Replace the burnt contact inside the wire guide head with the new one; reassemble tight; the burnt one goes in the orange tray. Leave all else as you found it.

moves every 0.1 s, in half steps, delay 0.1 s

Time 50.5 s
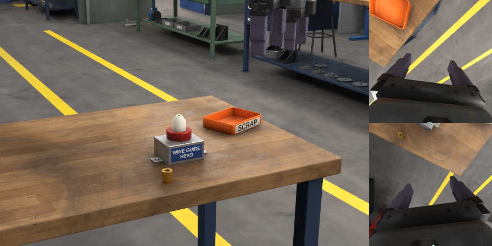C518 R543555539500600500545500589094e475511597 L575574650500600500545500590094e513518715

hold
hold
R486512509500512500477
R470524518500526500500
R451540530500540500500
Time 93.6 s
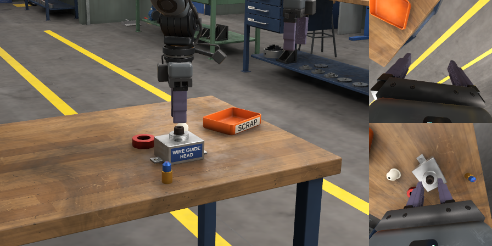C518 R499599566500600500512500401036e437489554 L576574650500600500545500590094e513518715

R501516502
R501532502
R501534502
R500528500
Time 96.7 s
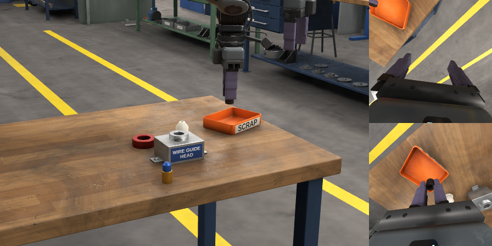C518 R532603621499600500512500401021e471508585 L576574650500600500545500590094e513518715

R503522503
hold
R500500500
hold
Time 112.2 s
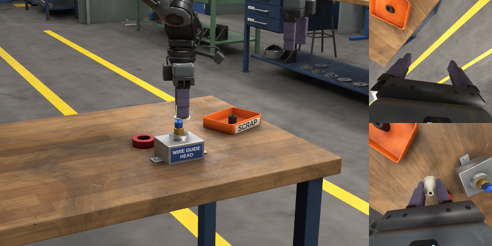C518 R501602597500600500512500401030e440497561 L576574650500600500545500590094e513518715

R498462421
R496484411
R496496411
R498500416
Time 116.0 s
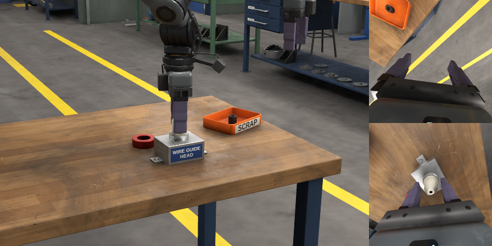C518 R499603567500600500512500401051e438489554 L576574650500600500545500590094e513518715

R493448504500500500520
R476452523
R455464542
R439482553
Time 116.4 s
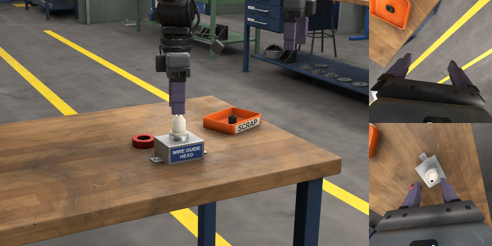C518 R496592570500600500512500401051e432484551 L576574650500600500545500590094e513518715

R433500559
R435522559
R444542549
R464562533
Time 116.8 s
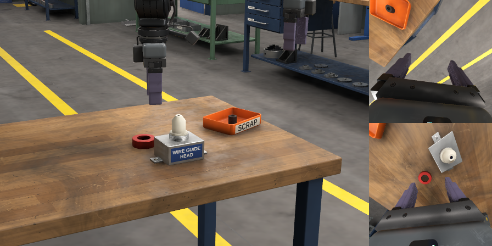C518 R482594582500600500512500401071e425483552 L576574650500600500545500590094e513518715

R482568516
R494554506
R498534501
R500516500
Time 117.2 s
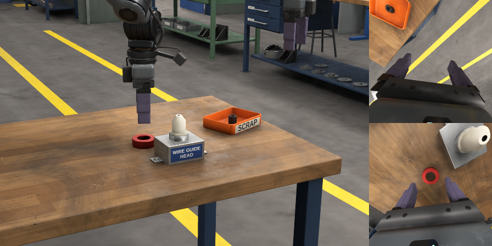C518 R478607586500600500512500401071e425489556 L576574650500600500545500590094e513518715

hold
hold
hold
hold
R500516500
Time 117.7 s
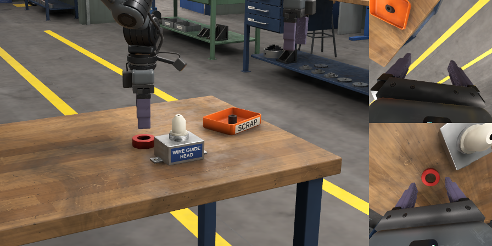C518 R478608586500600500512500401071e426489557 L576574650500600500545500590094e513518715

R500534500
R501542502
R499540498
R500538500
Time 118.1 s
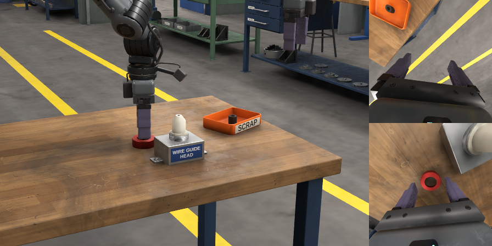C518 R478616586500600500512500401071e428493560 L576574650500600500545500590094e513518715

R502532499
R500520500
hold
hold
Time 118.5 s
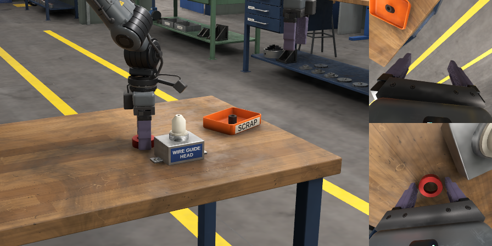C518 R478621586500600500512500401071e430496562 L576574650500600500545500590094e513518715

R500498500500500500460
R500500500500500500460
R500500500500500500460
hold
R500500500500500500460
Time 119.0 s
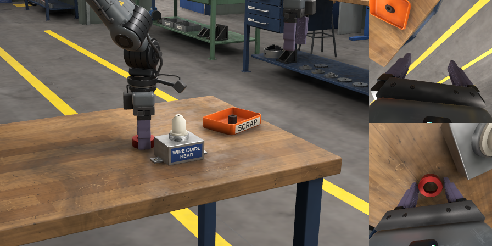C518 R478621586500600500512500401055e429496562 L576574650500600500545500590094e513518715

R500500500500500500490
R500500500500500500490
R500500500500500500490
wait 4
R500486500
R500472500500498500500
R499466498500492500500
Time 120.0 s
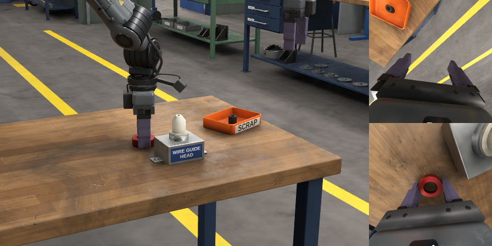C518 R478619586500600500512500401055e428494560 L576574650500600500545500590094e513518715

R501466497500486500500
R502466499500482500500
R500464500500480500500
R500454500500476500500
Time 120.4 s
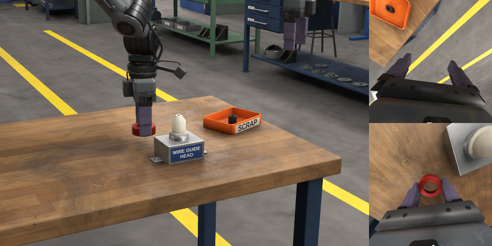C518 R478611585500600500524500403055e427489556 L576574650500600500545500590094e513518715

R506442494500474500500
R521436481500472500500
R536436467501470502500
R552454454501470502500
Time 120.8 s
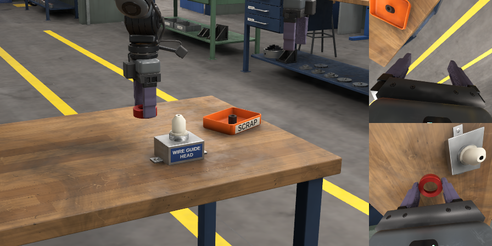C518 R481598583501600500543500410055e428482551 L575574650500600500545500590094e513518715

R562476444500472500500
R563492446500472500500
R556500451500472500500
R545504463500476500500
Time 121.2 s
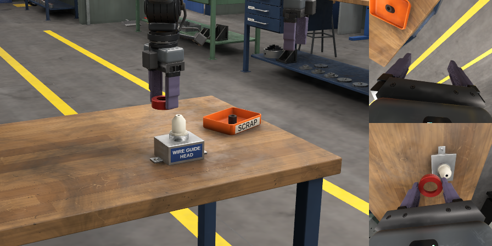C518 R494593571500600500562500422055e436482549 L576574650500600500545500590094e513518716

R529504474500482500500
R513502487500490500500
hold
R500500500
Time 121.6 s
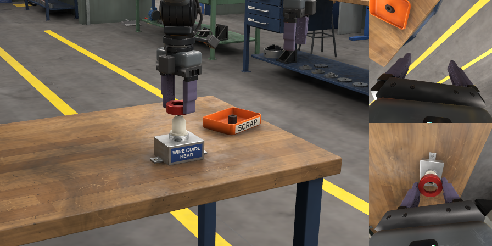C518 R499594566500600500571500429055e439482549 L576574650500600500545500590094e513518715

hold
R500504500
R500516500
R500530500
R500534500
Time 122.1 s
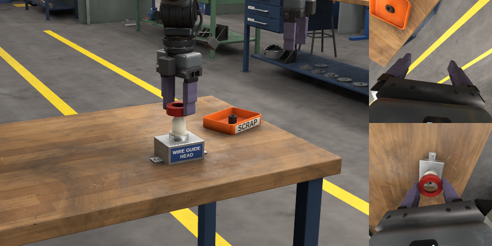C518 R499596566500600500570500429055e440484550 L576574650500600500545500590094e513518715

R500532500
R500530500
R501528502
R500524500
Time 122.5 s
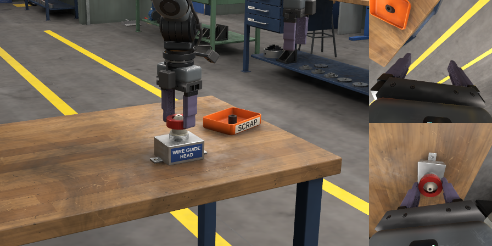C518 R500604566500600500571500429055e442487552 L576574650500600500545500590094e513518715

R500518500
R500514500
R500512500
hold
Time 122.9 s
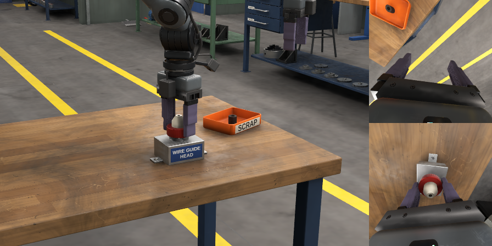C518 R500608566500600500570500429055e443489554 L576574650500600500545500590094e513518715

hold
R500502500500528500500
R500502500500560500500e485516513
R500502500500586500500
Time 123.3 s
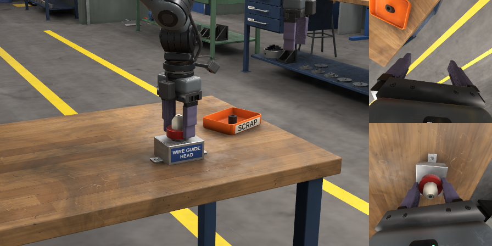C518 R500608566500600500559500420055e442490555 L576574650500600500545500590094e513518715

R500502500500604500500 L500498500
R500502500500612500500
R500502500500614500500
R500502500500616500500
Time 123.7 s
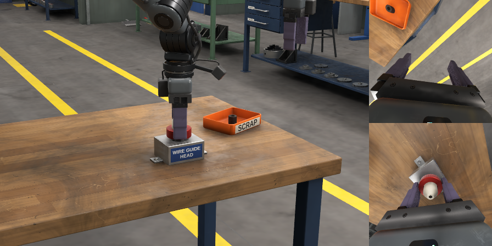C518 R500608566500600500486500401055e438495559 L576574650500600500545500590094e513518715

R500502500500614500500e478528535
R501502502500614500500
R501502502500614500500
R501502502500614500500
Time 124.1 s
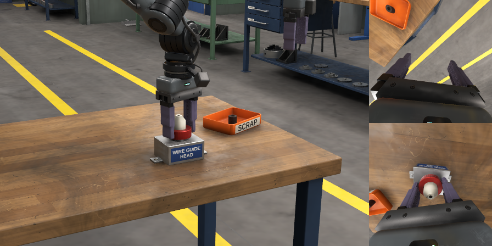C518 R500608566500600500416500446055e433500566 L576574650500600500545500590094e513517715

R501502502500614500500
R501502502500614500500
R501502502500614500500e485534557
R501502502500614500500
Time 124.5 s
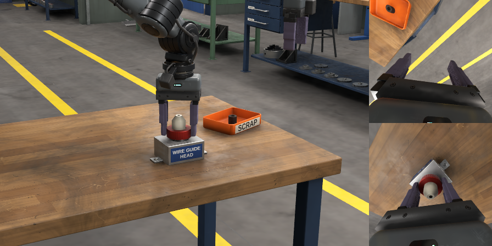C518 R499608566500600500404500529055e429507577 L576574650500600500545500590094e513518715

R503502501500614500500
R503502501502616499500
R503502501502616499500
R503502501500614500500
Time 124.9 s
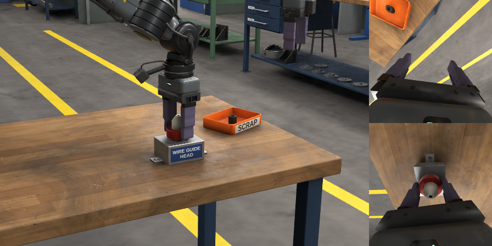C518 R499608566500600500460500592055e428513591 L575574650500600500545500590094e513518715

R503502501500614500500e507524580
R503502501499614498500
R502502499499614498500
R502502499500616500500
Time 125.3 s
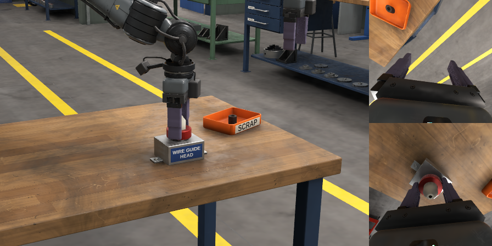C518 R499608566500600500543500590055e430517607 L575574650500600500545500590094e513517715

R502502499500614500500
R502502499499614498500
R502502499499614498500
R502502499500616500500
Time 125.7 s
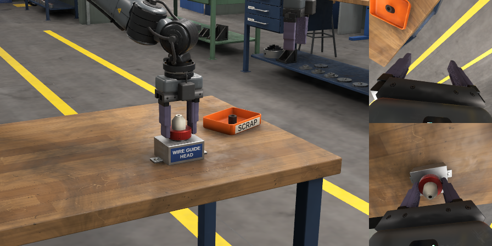C518 R499608566500600500597500526055e435519620 L576574650500600500545500590094e513517715

R502502499500614500500
R502502499499614498500
R500502500499612498500
R500502500499596498500
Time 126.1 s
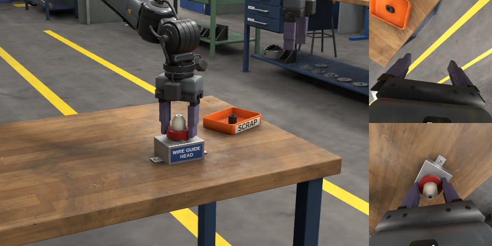C518 R499608566500600500583500444055e443519628 L576574650500600500545500590094e513517715

R500502500499574498500e526498517
R500502500500542500500
hold
hold
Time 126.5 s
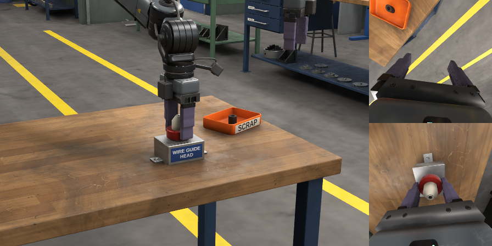C518 R499608566500600500551500414055e446519630 L576574650500600500545500590094e513517715

R500502500500502500510
R500502500500502500508
hold
hold
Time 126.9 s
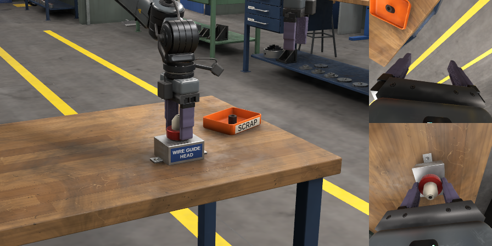C518 R499608566500600500550500413061e446519630 L576574650500600500545500590094e513517715

R500500500499494498500
R500500500500470500500
R500500500500442500500
R501498496500412500500
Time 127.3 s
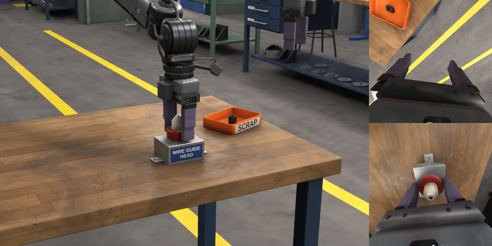C518 R500609567500600500563500423063e444519628 L576574650500600500545500590094e513517715

R499500498500392500500
R497500499500386500500
R500500500502384499500
R502500499502384499500
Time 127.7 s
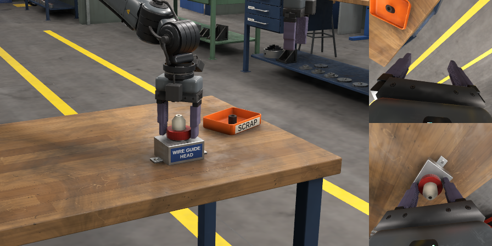C518 R499609566500600499600500493063e436519621 L576574650500600500545500590094e513517715

R500500500500384500500e473496448
R500500500500386500500
R500500500502386499500
R503500501502384499500
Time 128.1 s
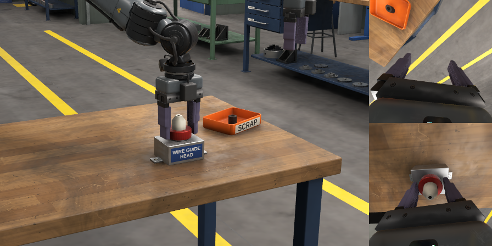C518 R499609566500600499568501573063e431518609 L575574650500600500545500590094e513517715

R500500500502384499500
R497500499502386499500
R500500500500386500500
R502500499500384500500
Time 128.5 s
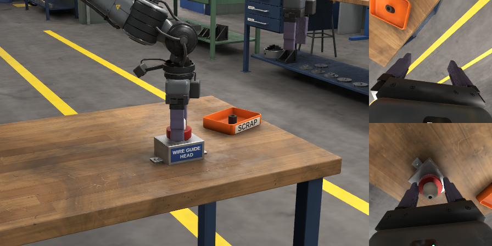C518 R499609566500600500485500599063e428514593 L576574650500600500545500590094e513517715

R500500500500384500500
R500500500500386500500
R501500502503384501500
R502500499503384501500
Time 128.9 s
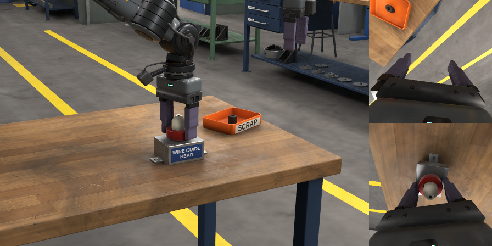C518 R499609567500600499414500551063e430507577 L575574650500600500545500590094e513517715

R501498497500384500500
R498500501500384500500
R501500502502384499500e515476462
R502500499502384499500
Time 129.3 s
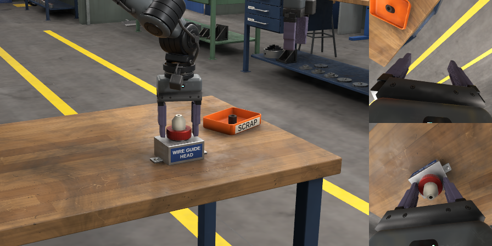C518 R499609566500600500407500464063e434500566 L576574650500600500545500590094e513518715

R500500500500384500500
R500498500500384500500
R500498500502384499500
R500500500500384500500
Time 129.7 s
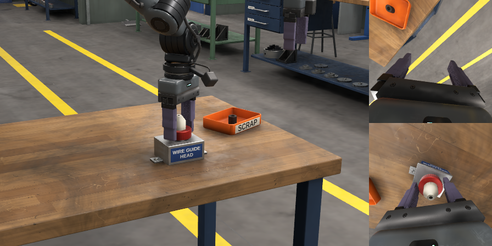C518 R499609566500600500469500405063e438494559 L576574650500600500545500590094e513518715

R500500500500388500500
R501500502500404500500
R502500499500426500460
R500500500500458500460
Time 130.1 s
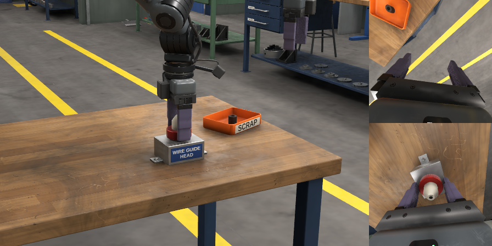C518 R499609566500600499545500411063e443490555 L576574650500600500545500590094e513518715

R500500500502486499460
hold
R500500500500502500460
R500500500500502500490
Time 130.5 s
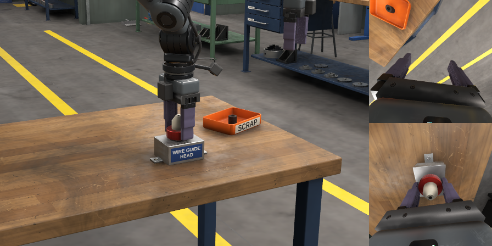C518 R500609566500600500556500417055e443490554 L576574650500600500545500590094e513518715

R500500500500504500490
R500500500500530500490
R500500500500560500500e486516515
R500500500500588500500
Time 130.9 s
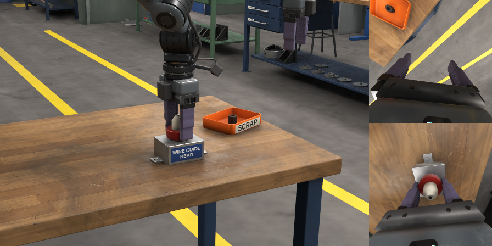C518 R500609566500600500541500409055e441492556 L576574650500600500545500590094e513518715

R500500500500606500500
R500500500500614500500
R500500500500616500500
R500500500500618500500
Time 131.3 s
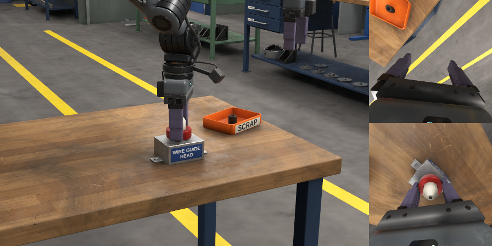C518 R500609566500600500463500407055e437496561 L576574650500600500545500590094e513518715

R500500500500618500500e478528536
R501500502500618500500
R501500502500616500500
R501500502500616500500
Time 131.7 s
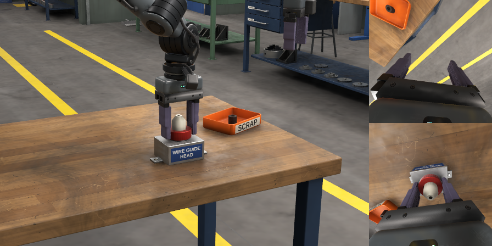C518 R499609566500600500404500472055e432502569 L576574650500600500545500590094e513517715

R501500502500616500500
R501500502500616500500e485532557
R503500501500616500500
R503500501500616500500
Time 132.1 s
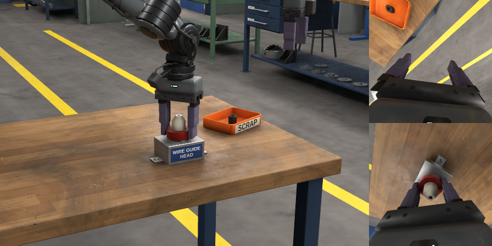C518 R499609566500600500418500557055e429509581 L576574650500600500545500590094e513517715

R503500501499616498500
R503500501499618498500
R503500501499618498500
R502500499499616498500
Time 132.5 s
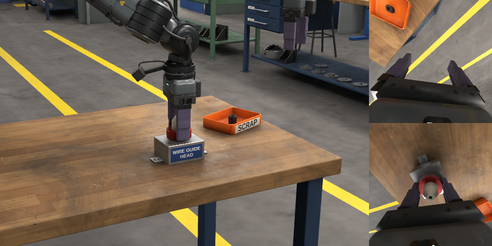C518 R499609566500600500493500600055e429515596 L576574650500600500545500590094e513517715

R502500499500616500500
R502500499500616500500
R502500499500616500500
R502500499500616500500
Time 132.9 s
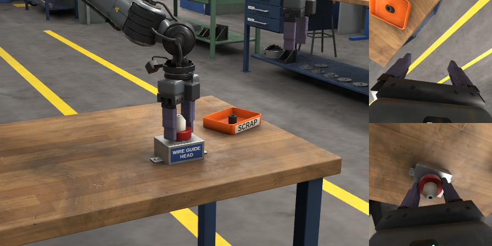C518 R499609566500600500573500568055e432518612 L576574650500600500545500590094e513517715

R502500499500616500500
R502500499500618500500
R502500499500616500500
R502500499500616500500
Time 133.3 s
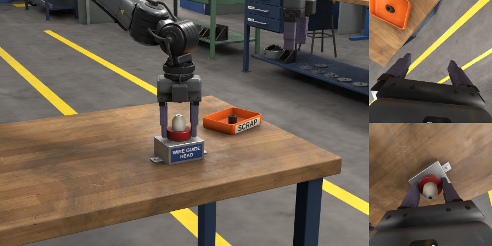C518 R499609566500600500599500486055e438519623 L576574650500600500545500590094e513517715

R500500500500614500500
R500500500500596500500
R500500500500574500500
R500500500500542500500
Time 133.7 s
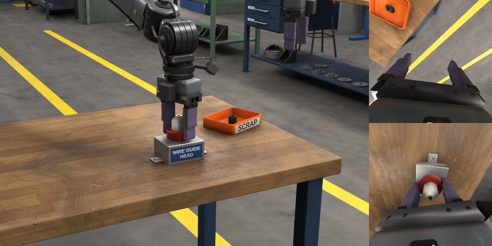C518 R499609566500600500560500420055e446519630 L576574650500600500545500590094e513517715

hold
hold
R498500501500500500500
hold
